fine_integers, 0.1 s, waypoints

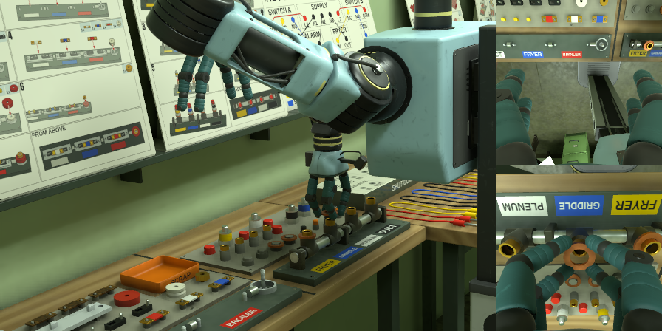R 357 -147 94, 0 0 -100, -1 100 0, 14, tips 19 -15 130, 19 15 131, -19 15 131, -19 -14 131. L 359 202 388, 0 0 -100, 0 -100 0, 112, tips 19 66 131, 19 -66 131, -19 -66 131, -19 66 131. Base. Camera -544 1279 597, 60 -77 -23, -79 -60 -5
35686,-14681,9351,-139,31394,29,1380,1858,-1533,13026,1857,1467,13084,-1857,1528,13053,-1857,-1400,13088,35884,20230,38831,31409,27,-30,11170,1856,6611,13104,1857,-6606,13105,-1857,-6606,13105,-1857,6615,13101,0,0,0

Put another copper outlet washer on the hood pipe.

35595,-14582,9208,-268,31423,2,54,1844,-1305,12946,1857,930,12887,-1857,1191,12947,-1857,-868,12889,35874,20277,38779,31410,28,-14,11170,1856,6611,13104,1857,-6606,13105,-1857,-6606,13105,-1857,6615,13101,-1,2,4
